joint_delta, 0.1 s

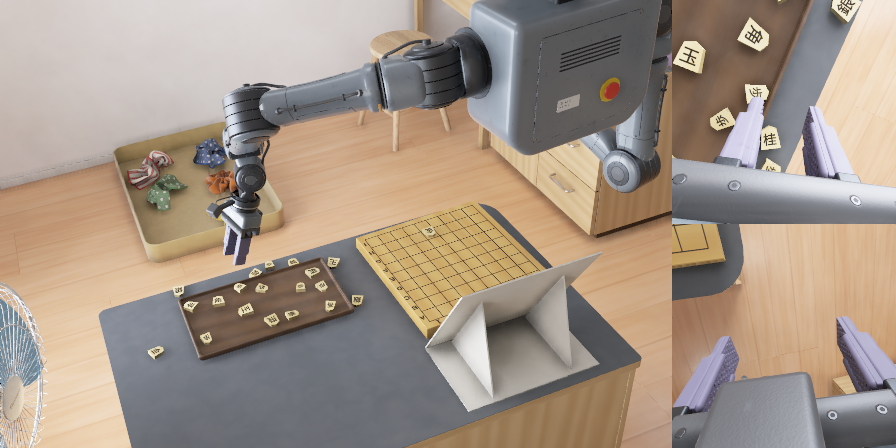R joints -13 -1 -12 130 27 -102 -104, 377 -168 194, 25 21 -95, 97 -3 25, 94. L joints 73 65 -113 83 -60 -20 27, 391 565 81, -4 33 -94, 99 13 0, 38. Torso joints 554. Base. Camera -1150 994 1305, 74 -33 -59, -45 -89 -7

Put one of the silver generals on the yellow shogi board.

L494510484426574510331500 B500500500
